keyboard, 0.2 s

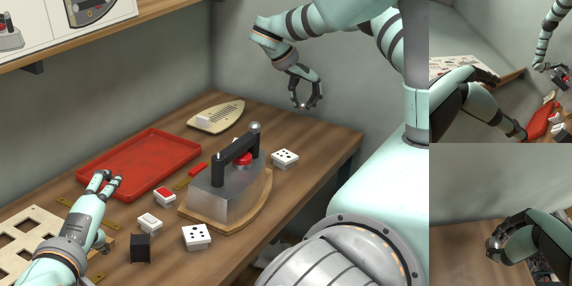R 227 588 1258, 0 100 -1, 100 0 -1, 16, tips 13 25 104, 20 54 105, 6 52 105. L -135 484 658, 17 53 83, -10 85 -52, 81, tips 13 10 103, 18 -89 104, 3 -90 105. Base. Camera 650, 1 49 87, 100 -3 0

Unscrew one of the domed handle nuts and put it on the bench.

R> d2 f28 w4 e2 x15
